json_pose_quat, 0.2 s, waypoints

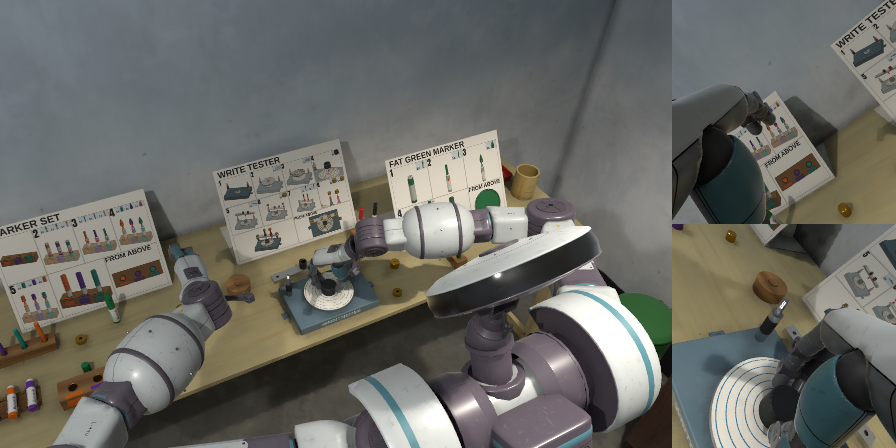R 728 1 71, 0 -1 -100, 80 59 0, 34, tips 18 30 153, 34 83 154, 9 86 155. L 726 375 242, 44 12 -89, -90 0 -44, 119, tips 21 31 141, 30 -147 142, 6 -147 143. Base. Camera -268 465 1309, 66 -32 -67, -43 -90 1
{"right": {"position": [0.728, 0.001, 0.071], "rotation": [0.001, 0.450, 0.893, -0.003], "gripper": 0.034, "thumb": [0.018, 0.030, 0.153], "index": [0.034, 0.083, 0.154], "middle": [0.009, 0.086, 0.155]}, "left": {"position": [0.726, 0.375, 0.242], "rotation": [0.201, -0.697, 0.677, -0.121], "gripper": 0.119, "thumb": [0.021, 0.031, 0.141], "index": [0.030, -0.147, 0.142], "middle": [0.006, -0.147, 0.143]}, "base": [0.000, 0.000, 0.000]}

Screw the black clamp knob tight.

{"right": {"position": [0.729, 0.001, 0.071], "rotation": [0.005, 0.528, 0.849, -0.003], "gripper": 0.018, "thumb": [0.025, 0.058, 0.145], "index": [0.032, 0.072, 0.151], "middle": [0.009, 0.072, 0.149]}, "left": {"position": [0.726, 0.375, 0.241], "index": [0.030, -0.147, 0.143], "middle": [0.006, -0.148, 0.143]}}
